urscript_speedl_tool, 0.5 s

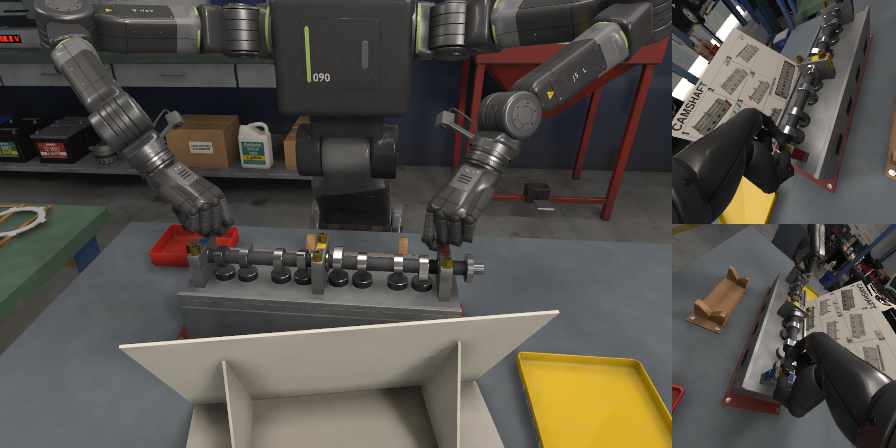R -227 423 693, 0 100 0, 95 0 -32, 2, tips 18 34 106, 18 58 108, 7 45 63, -10 42 57, -22 41 52. L 163 423 644, 0 100 0, 75 0 66, 2, tips 17 -34 106, 18 -58 108, 6 -45 63, -10 -42 56, -22 -42 51. Base. Camera 582, -1 50 86, 100 2 0

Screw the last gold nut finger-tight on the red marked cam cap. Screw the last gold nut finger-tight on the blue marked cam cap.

speedl(in_tool([0.001, -0.004, 0.002, 0.01, 0.01, 0.93]), a=5) # right
rq_move(255) # right
set_thumb([0.000, 0.000, 0.000]) # right
set_index([0.000, 0.000, 0.000]) # right
set_middle([0.000, 0.000, 0.000]) # right
set_ring([0.000, 0.000, 0.000]) # right
set_little([0.000, 0.000, 0.000]) # right
speedl(in_tool([0.000, -0.003, 0.000, 0.00, 0.00, 0.93]), a=5) # left
rq_move(254) # left
set_thumb([0.000, 0.000, 0.000]) # left
set_index([0.000, 0.000, 0.000]) # left
set_middle([0.000, 0.000, 0.000]) # left
set_ring([0.000, 0.000, 0.000]) # left
set_little([0.000, 0.000, 0.000]) # left
set_base([0.000, 0.000, 0.000])
